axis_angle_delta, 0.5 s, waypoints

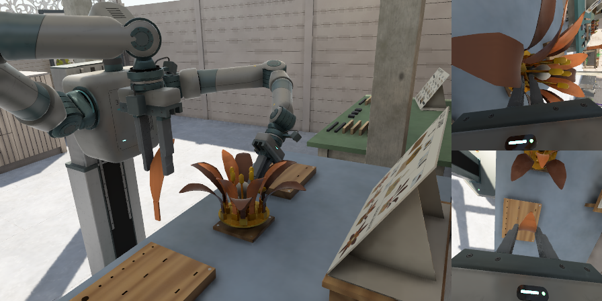R 533 -304 307, 0 0 -100, 100 0 0, 45. L 554 47 103, -6 -75 -66, -13 -65 75, 13. Base. Camera 1031 -770 578, -53 77 -34, 83 55 -5

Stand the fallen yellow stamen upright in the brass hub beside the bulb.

right position: 0.0 0.0 0.0; gripper: 3.5
left position: -0.1 -1.1 -1.0; rotation: -0.76 -0.63 0.15 0.1
base: 0.0 0.0 0.0
